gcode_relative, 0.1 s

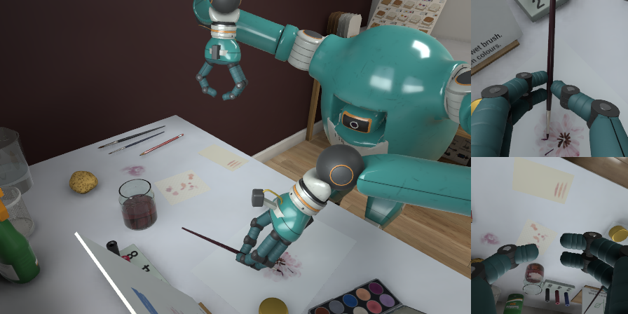R 464 -223 211, 12 5 -99, -42 91 0, 22, tips 0 -20 130, 12 19 130, -12 19 131. L 671 97 61, 47 -37 -80, -62 -78 -1, 1, tips 0 10 145, 12 -9 146, -12 -9 146. Base. Camera 966 380 536, -57 -62 -54, -74 67 1

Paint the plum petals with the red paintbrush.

T1 G91 G1 X0.0 Y0.0 Z0.0 A0.0 B0.0 C0.0 S22.4
T2 G91 G1 X-1.9 Y-0.4 Z1.7 A0.0 B0.0 C0.0 S0.0
